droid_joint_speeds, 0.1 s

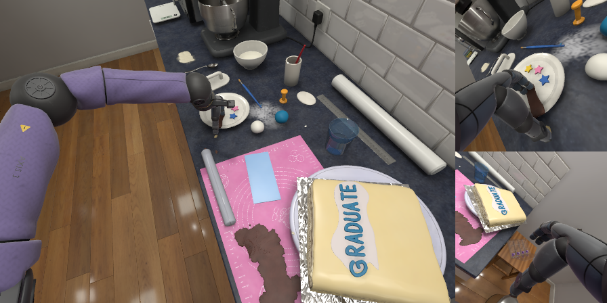R joints 125 12 -83 112 83 -98 99, 414 11 226, 0 0 -100, 100 0 0, 83, tips 17 -11 104, 26 92 107, 7 92 107. L joints -31 115 10 79 86 -54 76, 492 653 27, -6 -12 -99, -40 -91 13, 80, tips 16 8 105, 26 -87 107, 7 -87 107. Torso joints 295. Camera 411 131 566, 11 59 -80, 94 -32 -11

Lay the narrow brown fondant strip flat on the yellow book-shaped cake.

[0.00, 0.00, 0.00, 0.00, 0.00, 0.00, 0.00, 0.00, 0.000, 0.000, 0.000, 0.000, 0.000, 0.000, 0.000, 0.000, 0.000, 0.06, 0.00, -0.01, 0.01, 0.01, -0.05, -0.02, 0.03, 0.000, -0.020, 0.005, 0.000, 0.012, 0.001, 0.000, 0.012, 0.001, 0.000]
